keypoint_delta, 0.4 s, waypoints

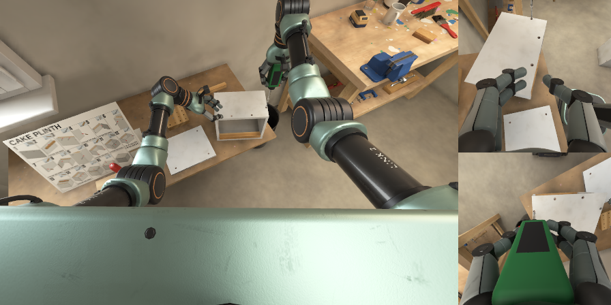R 165 531 543, 0 100 -2, -100 0 -6, 35, tips 0 -27 145, 12 25 146, -12 25 146. L -43 638 481, 70 69 16, 23 0 -97, 25, tips 0 22 146, 12 -21 146, -12 -21 146. Base. Camera 893, 0 91 42, 100 0 0

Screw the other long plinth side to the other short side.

R501508499484500501514499503t500542478i500465484m500464482 L500500500501499495499499504t500500500i500499501m500500500 B500500500
